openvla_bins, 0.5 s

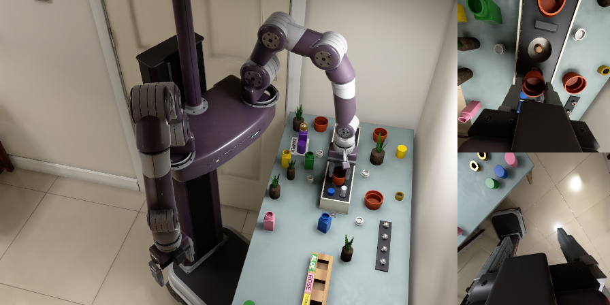R -146 312 1332, 5 70 71, -71 52 -47, 94. L 388 73 1729, 5 71 70, 96 16 -23, 46. Base. Camera 2210, -5 -70 -71

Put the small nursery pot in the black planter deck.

127 128 128 128 128 128 255 128 129 129 128 128 128 116 128 128 128
